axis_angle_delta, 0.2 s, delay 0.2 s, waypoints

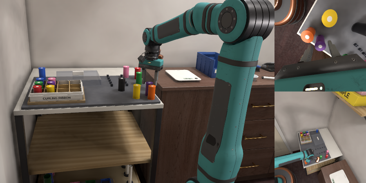R 591 -56 80, 0 0 -100, 79 61 0, 50. Camera -419 592 481, 81 -47 -35, -48 -88 6

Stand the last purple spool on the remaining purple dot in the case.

position: 0.0 0.0 -0.7; rotation: -0.84 -0.54 -0.12 0.2
